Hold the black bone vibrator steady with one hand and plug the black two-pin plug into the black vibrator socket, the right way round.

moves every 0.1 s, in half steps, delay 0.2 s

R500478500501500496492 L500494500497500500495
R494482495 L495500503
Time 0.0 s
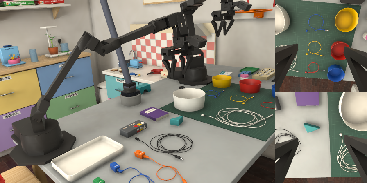C518 R532560474498600500571501571066 L593534537499600501571500570066

R485486487503500497490 L485510508499502502493
R465496467504498501500 L463532518503504508500
R442494444510496504493 L437558530507510517495
R424500426513498509500 L416578541510512525500
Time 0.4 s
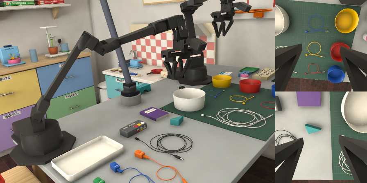C518 R531562474496600499571503571051 L593535537499600502571499570054

R412512415516500512492 L407592546515510529495
R408520414518502513500 L403598551518508531500
R408526417521502513494 L403602551522504530495
R408530420522504511500 L403606551523502528500
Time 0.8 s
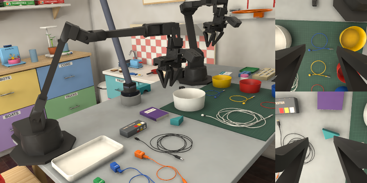C518 R519568463487599505569506573036 L580549543486598511575503566044

R409534421523506510500 L404606549524498524500
R413538424523508510500 L407610546527496521500
R416542426523510507500 L409614543528492516500
R425544434520510504500 L419608538525492514500
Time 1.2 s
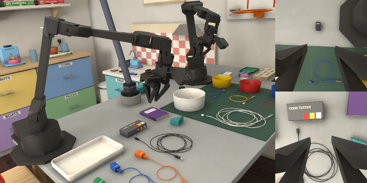C518 R504577449477596516569505572030 L565566551472593524574505567039

R438544446514508502500 L433598532519492509500
R456536462510506498500 L452578525512494505500
R476526479505504497500 L470558516
R491510489 L482536508
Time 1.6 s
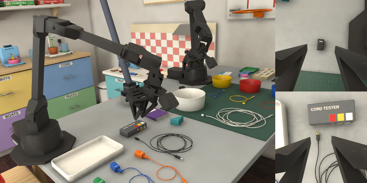C518 R492587438471592527572502570030 L553583557465587535572501570039

L492518503502500501500
hold
L497502500
R504490498500500494497 L497500500500500500497
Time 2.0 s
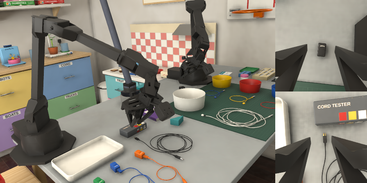C518 R489590436471592528572501569030 L550589559464586536571500571039

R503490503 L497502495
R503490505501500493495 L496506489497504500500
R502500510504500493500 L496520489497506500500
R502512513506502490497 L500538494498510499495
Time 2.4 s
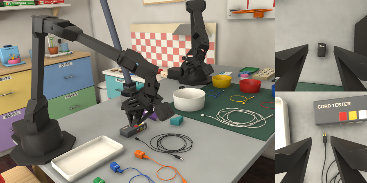C518 R489591436472592528572501569023 L550590559464586537571500570036

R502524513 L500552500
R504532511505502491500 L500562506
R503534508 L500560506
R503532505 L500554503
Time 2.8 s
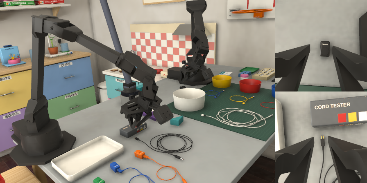C518 R489594438475592531573497568020 L550596558466586538574499567031

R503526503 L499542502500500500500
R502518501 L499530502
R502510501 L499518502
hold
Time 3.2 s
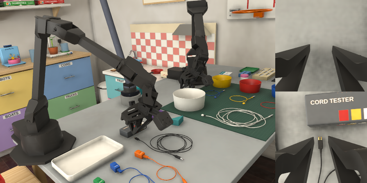C518 R489599439476592532573496568020 L550604558467586538574499567031

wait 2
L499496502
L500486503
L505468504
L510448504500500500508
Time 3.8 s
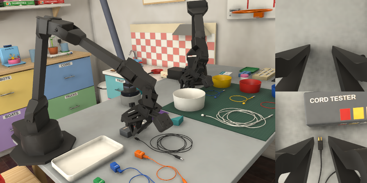C518 R489600439476592532573495568020 L550605558467586538575499567031

L524438503497496500500
L536436502496492502500
L550444504495486503500
L557454507495480503500
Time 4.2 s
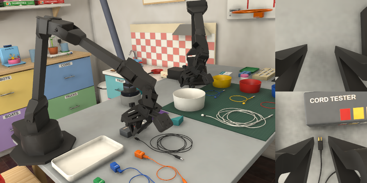C518 R489600439476592532573495568020 L552600560467585540574497567039

L556470512496480502500
L551486515497480500500
L536496513
L526500510498492499500
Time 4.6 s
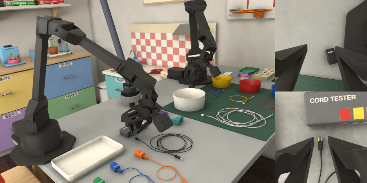C518 R489600439476592532573496568020 L560593562462586535567500574039

L513500506
hold
hold
hold
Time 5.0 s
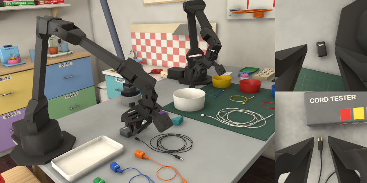C518 R489600439476592532573496568020 L565593563460586533563499578039

R507496498 L502498501
R511494496500500497500
R512492495
L501498498
hold
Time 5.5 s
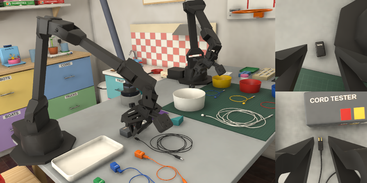C518 R489600439476592532573496568020 L565593564460586533563499578039

hold
L506502490496500499497
L509508484494500498500
L507520485
L505528488495500496500
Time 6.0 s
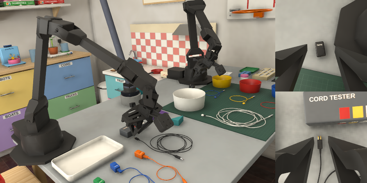C518 R489600438476592532573496568020 L565593564460586533563499578039

L502524494
hold
hold
L499502502500502500500
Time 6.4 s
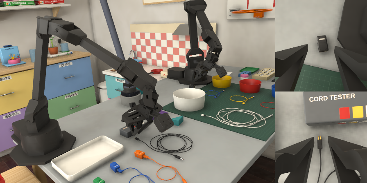C518 R489600438476592532573496568020 L566596562462587531563500578036

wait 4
L497498500500500500500
L497498500502498501500
L496502502
L496504502
hold
hold
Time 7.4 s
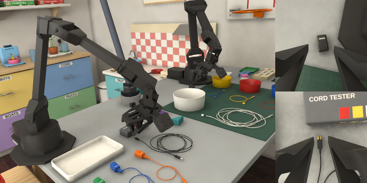C518 R489600438476592532573495568020 L566597562462587531563500578036

hold
hold
L499500502500500500500
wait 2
R510494495 L497500500502504501500
R511496494 L496500502502508501503
R511496491 L496500502502516501500
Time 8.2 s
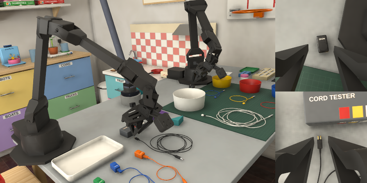C518 R490600438476592532573495568020 L566598562461587531562500578036

R511494491498500499500 L496500502502522501500
R511494491 L498500499502526501500
R511494491498502499500 L500500497502526501504
R511496491498504499500 L501500496502528501500
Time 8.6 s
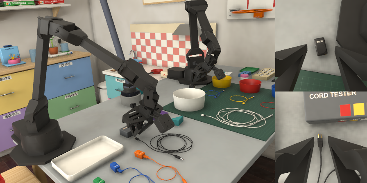C518 R490600438476592532573496568020 L565598563463586536568499573039

R511496491 L501500496502530501500
R512496492498504499500 L501500496502528501500
R514498493 L500500494502528501500
R508502494 L498502496503528503500
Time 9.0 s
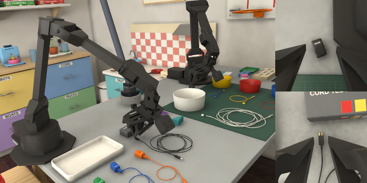C518 R490601437475592531574497568020 L565599564468585542579498562043

R503504497501500498500 L498504496503528503500
R501504498 L500514500502522501500
L499520504502516501500
R503502500 L499522502
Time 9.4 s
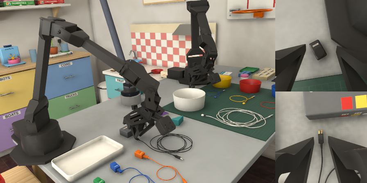C518 R491602436475592531574497567020 L565599564473584548586498551043

L497520503
hold
L499508502
hold
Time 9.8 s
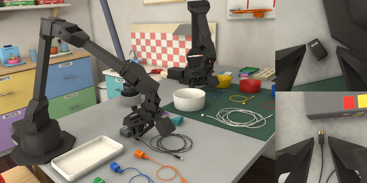C518 R490603436475591532574497567020 L565603564476583550589498545043

hold
R506496500503502497500 L498500490497500500500
R506496500505502494500 L499500483496500499500
R506500500 L498504485
R503504500504502495500 L497506492497500500500
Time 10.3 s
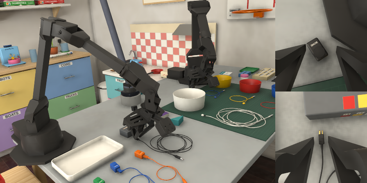C518 R490603436475591532574497567020 L565603564476583550589498545043

L498506496
R500502500 L497504497
hold
R501498498501502498480 L498500499500500500460
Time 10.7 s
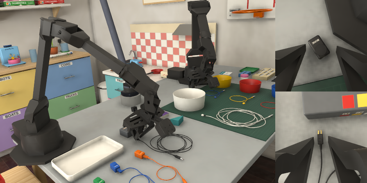C518 R491603437477591534574494567020 L565604564477584550589498545043

L498500499500502500460
R503498500 L498500499500502500460
hold
hold
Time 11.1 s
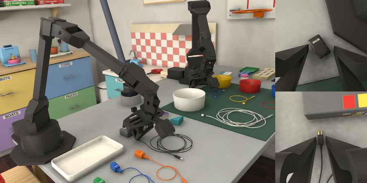C518 R490603437477591534574494567013 L565605563476584550589498545035

hold
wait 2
R503486500 L498484496
R503474500500504500500 L496464489498498499500
R504458501498518499500 L488434465495492496500
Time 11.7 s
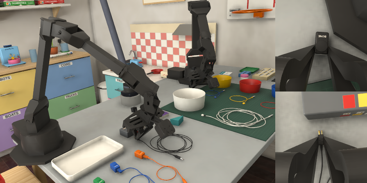C518 R490604437477591534574494567007 L565605564477583550589498545017

R508444499496534499500 L476410434491482489500
R513438501494548495500 L459408401486468483500
R510446501494556498500 L446416376483454477500
R510456501495558496500 L436434360480442477500
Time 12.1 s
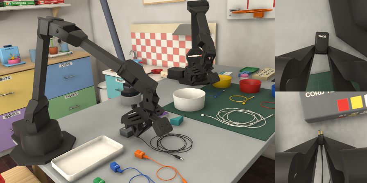C518 R490600437478591535581497558007 L563596559477584549586494551017

R510462501495560496500 L430448352479434479500
R510466501497560497500 L427466349482430481500
R510468501500560497500 L425476345481426486500
R510472501500560497500 L425484345481426491500
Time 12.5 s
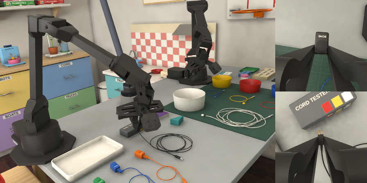C518 R491595437489592538596500528007 L554586538476591533562488577017

R513472501501560498500 L425488345483424496500
R513474501501560498500 L424492344483424501500
R513474501504558498500 L421494344485426505500
R511476502504558498500 L420496343487428512500
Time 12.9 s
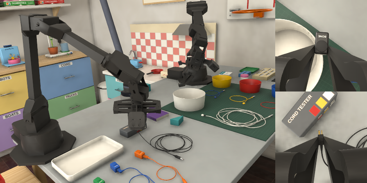C518 R492593438499592540600503495007 L543585515472595515522491597017

R513476501507560498500 L421498344488430516500
R513476503507560498500 L420498345491432519500
R516476503508560499500 L420498348493434523500
R514478505510560501500 L417500351495440524500
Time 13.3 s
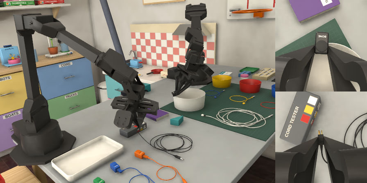C518 R493592438510591540592507462007 L532587491466594498480495598017

R518478507511558499500 L419500355495448524500
R522478511511558499500 L424500371496462520500
R529478515513554498500 L433496391495476514500
R539478526510540498500 L445492420495488509500
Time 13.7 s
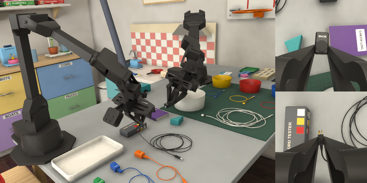C518 R495590439521589540574512434007 L520590468458590484449491585017

R546478532 L459488446
R545480531 L474484469
R541484523501502496500
R529488512
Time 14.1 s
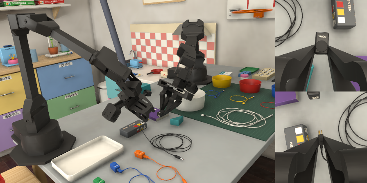C518 R499589442528588539558517420007 L513592456456588481442489581017

hold
hold
hold
R516488503
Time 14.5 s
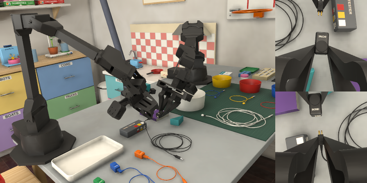C518 R502588445528587539558517420007 L512592455456588481442489581017

R520488507
R523488510
R522488511
hold
hold
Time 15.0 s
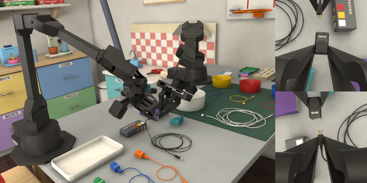C518 R503588445528587539558517420007 L512592455456588481442489581017

hold
hold
R507494504501502493500
R505500504502502491500
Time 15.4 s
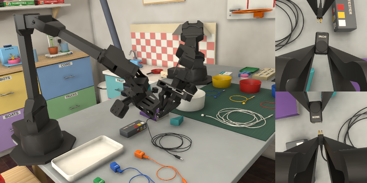C518 R504588446528588539558518420007 L512592455456588481442489581017

R502504504502502489500
R502504504504502490500
R503500503502504491500
R504498501502504491500
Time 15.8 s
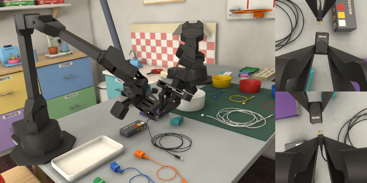C518 R505589446530587540558516420007 L512592455456588481442489581017

hold
hold
hold
hold
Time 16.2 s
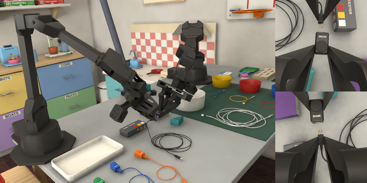C518 R504591447533585540558516420007 L512592455456588481442489581017

R510486504500502494500
R516484506501502493500
R518484510501504493500
R518484510
R516484506501502493500
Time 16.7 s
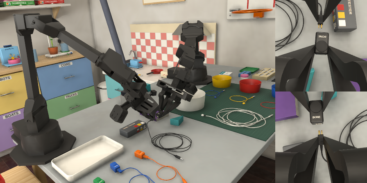C518 R505591447534585540557515419007 L512592455456588481442489581017

hold
hold
hold
R514486502500502494500
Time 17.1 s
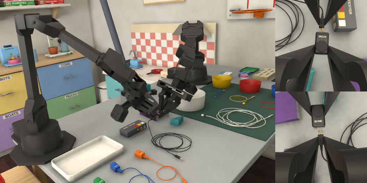C518 R506590448535584540557515419007 L512592455456588481442489581017

R514486502498502493500
R516486503
R514486505498502493500
hold
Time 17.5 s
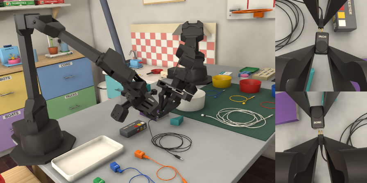C518 R506590448536584540556514419007 L512592455456588481442489581017

hold
L492480493
hold
hold
R515482507501500493500 L484478497496500505500
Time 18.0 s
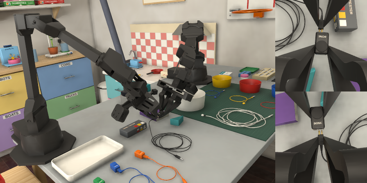C518 R507590448537584539556513418007 L512592455456588480442489581017

R519478509 L476476497496502505500
R522478511 L469474499495502506500
R524476515 L462472501495504506500
R525476520502500491500 L454472505493506508500
R527474524 L444470507
R532470528504498490500 L435470510492508509500
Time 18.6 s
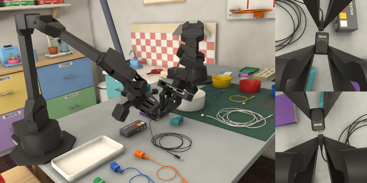C518 R507590448538584539555513418007 L513592455456588480442489580017

R532468530 L429468512
R529468531 L427468514492510509500
R526470531502496489500 L426468515
R522474527 L436470513493508508500
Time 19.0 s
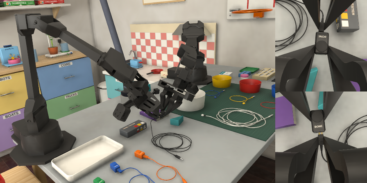C518 R508590448538584538554513417007 L513592454456587480441489580017

R517478523502494491500 L450474509495506506500
R513482519501496493500 L461478506496506505500
R510486516501496496500 L473480503497504503500
R507490514500496497500 L483482501496502502500
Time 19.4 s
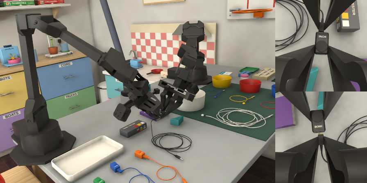C518 R509590448538584538555513417007 L514592454456588480441489580017

R504492511 L490484499497502500500
R503492508 L491484498
hold
R505490510 L487482497
R506488511 L483482498495502503500
hold
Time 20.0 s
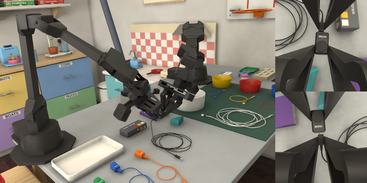C518 R509590448538584538555512418007 L513592454456588481442489580017

hold
L482480500
R508486512
hold
R512482511501500496500 L475478502496502505500
R516478509501500493500 L466476505
R519476511 L458474506495504506500
R524474515501500490500 L450470509
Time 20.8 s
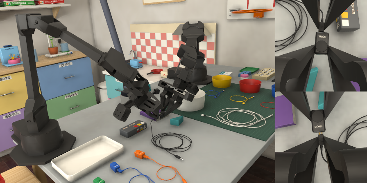C518 R508590448537585538555513417007 L513592454456588480442489581017

R527472518 L441470510493506508500
R528470522502498489500 L431468512492508509500
R530468526503498487500 L423466515492510509500
R532464530 L415464519492512512500
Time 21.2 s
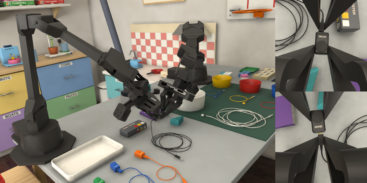C518 R509590448538585538554513417007 L513592454456588480441489580017

L411464520
L414464520
R525470527 L425468517493510508500
R520476523502496491500 L439472513495508506500
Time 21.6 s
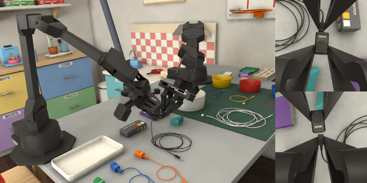C518 R509590447538585537554512417007 L514592454456587480441489580017

R517480517501496493500 L454476510496506505500
R511486512501498496500 L469480505496504502500
R509490508500498497500 L480482504
R506492505 L489484501497502500500
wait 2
R508488507 L483482501
R509488508 L479480503497502503500
R509486508
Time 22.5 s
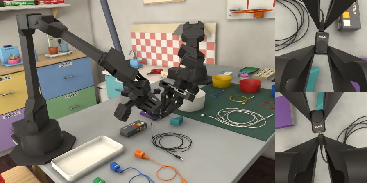C518 R509590448538585537554512417007 L514592454456588480441489580017

R510486506501498496500
R510486506
L479478500
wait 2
R513482506 L469476502493504505500
R516478509501500493500 L461474506
R521476510 L451472508493506508500
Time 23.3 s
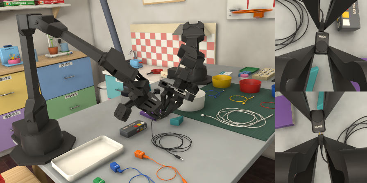C518 R509590448538585538555512417007 L514592454457588480441489580017

R524474515502500491500 L443470511493508508500
R527472521502500489500 L432468515
R530470526 L422466517492510509500
R533466529503498487500 L411464520492512512500
R533464532 L402462524
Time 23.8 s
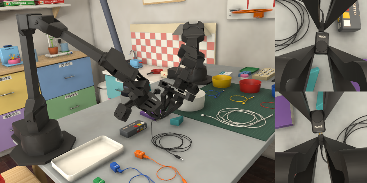C518 R509590448538585537555512417007 L514592454456588480441489580017

R534462535 L398462525
R531464535 L400462524
R525470529504498490500 L414466523492512509500
R519476524502498491500 L429470518493510508500
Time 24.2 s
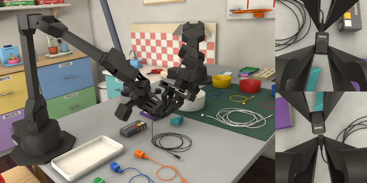C518 R510590447538585537554512417007 L514592453456587479441489580017

R514480517502498494500 L447474512496508505500
R509486514501498496500 L462478510497506503500
R506490508500498497500 L475480507499504502500
R505492504 L483482504497502500500
R503494503 L486482501
hold
